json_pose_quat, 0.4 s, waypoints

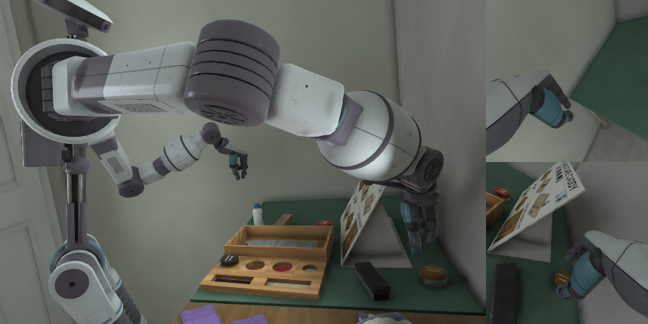R 724 -497 107, 0 0 -100, 88 47 0, 64, tips 21 16 153, 30 100 154, 5 100 154. L 609 392 182, 0 0 -100, -95 -31 0, 0, tips 22 -44 153, 25 -72 155, 8 -54 93. Base. Camera 72 -1059 475, 36 92 -15, 92 -38 -13
{"right": {"position": [0.724, -0.497, 0.107], "rotation": [0.002, 0.512, 0.859, 0.001], "gripper": 0.064, "thumb": [0.021, 0.016, 0.153], "index": [0.030, 0.100, 0.154], "middle": [0.005, 0.100, 0.154]}, "left": {"position": [0.609, 0.392, 0.182], "rotation": [0.000, 0.811, -0.586, -0.002], "gripper": 0.000, "thumb": [0.022, -0.044, 0.153], "index": [0.025, -0.072, 0.155], "middle": [0.008, -0.054, 0.093]}, "base": [0.000, 0.000, 0.000]}

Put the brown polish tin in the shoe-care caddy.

{"right": {"position": [0.748, -0.507, 0.059], "rotation": [0.005, 0.488, 0.873, 0.002], "thumb": [0.021, 0.015, 0.153], "middle": [0.005, 0.099, 0.154]}, "left": {"position": [0.609, 0.392, 0.181], "rotation": [0.003, 0.811, -0.585, 0.003], "thumb": [0.022, -0.044, 0.154]}, "base": [0.000, 0.000, 0.001]}
